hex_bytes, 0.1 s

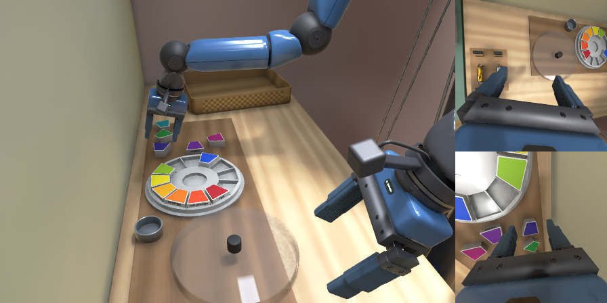R -191 435 811, -29 95 8, -95 -27 -16, 62. L 121 314 290, -52 84 17, 6 -16 99, 94. Base. Camera 528, -1 52 85, 100 3 0

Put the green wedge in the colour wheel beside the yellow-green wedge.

7167DD8557CB71467E576800800800800800800000800800800
